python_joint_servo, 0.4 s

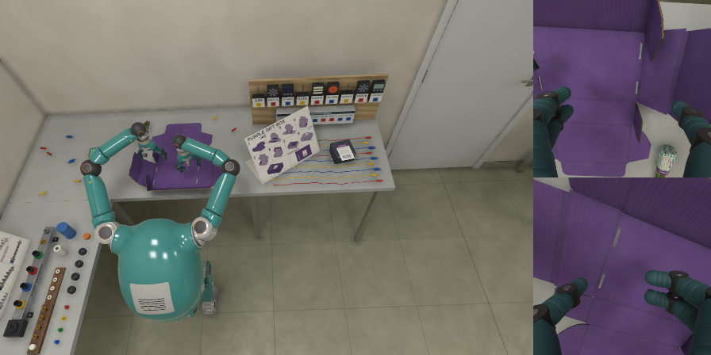R joints 136 60 -76 95 110 -99 -46, 517 -106 90, 1 0 -100, -39 92 0, 64, tips 0 -49 145, 12 32 133, -12 31 132. L joints 148 53 -84 77 -63 103 149, 539 83 165, 0 0 -100, 0 100 0, 116, tips 0 67 146, 12 -66 146, -12 -66 146. Torso joints 309. Base. Camera -597 -571 1646, 55 2 -83, -2 -100 -4
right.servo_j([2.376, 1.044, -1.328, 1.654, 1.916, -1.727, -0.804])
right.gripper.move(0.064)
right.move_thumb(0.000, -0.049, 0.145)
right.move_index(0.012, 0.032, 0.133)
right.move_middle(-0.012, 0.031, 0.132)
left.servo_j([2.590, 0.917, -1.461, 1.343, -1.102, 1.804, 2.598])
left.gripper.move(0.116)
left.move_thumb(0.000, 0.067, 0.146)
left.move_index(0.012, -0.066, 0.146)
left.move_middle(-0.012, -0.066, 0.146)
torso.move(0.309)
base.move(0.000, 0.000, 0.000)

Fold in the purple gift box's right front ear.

right.servo_j([2.336, 1.259, -1.203, 1.888, 1.989, -1.802, -1.277])
right.gripper.move(0.040)
right.move_thumb(0.000, -0.029, 0.130)
right.move_index(0.012, 0.028, 0.131)
right.move_middle(-0.012, 0.027, 0.131)
left.servo_j([2.558, 0.851, -1.468, 1.358, -1.118, 1.740, 2.656])
left.move_middle(-0.012, -0.067, 0.146)
torso.move(0.308)
